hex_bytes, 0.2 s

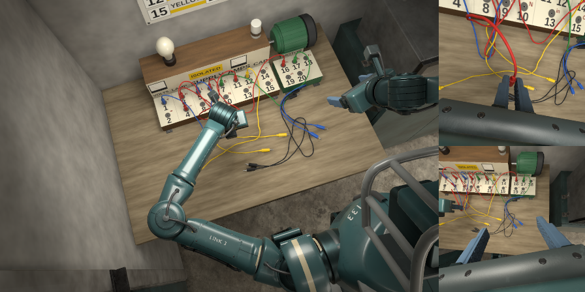R 257 792 416, -24 84 48, 84 -7 54, 86. L -39 1039 426, 7 97 23, 97 -12 20, 11. Base. Camera 2051, -7 94 33, 100 8 0

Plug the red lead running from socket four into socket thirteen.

8047FE7FA800800800000A1290F856841B8D8C4FFB800800800
